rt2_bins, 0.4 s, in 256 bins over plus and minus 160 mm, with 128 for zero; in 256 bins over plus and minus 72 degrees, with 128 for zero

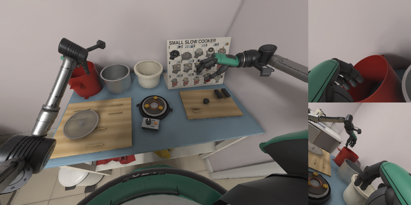R 470 -311 213, 16 54 -83, 28 78 56, 40, tips 15 19 124, 24 74 125, 6 75 126, -10 40 66, -22 39 59. L 619 269 204, 28 17 -94, -76 -57 -33, 48, tips 15 -16 124, 21 -78 126, 4 -79 125, -13 -79 122, -28 -81 109. Base. Head -9 48. Camera 102 -12 515, 61 -10 -79, -16 -99 1

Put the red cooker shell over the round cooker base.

0 127 112 136 131 125 136 149 128 128 128 128 128 128 128 128 128 128 128 128 128 128 128 145 134 128 129 131 147 128 128 128 128 128 128 128 128 128 128 128 128 128 128 128 128 128 128 128 128 128
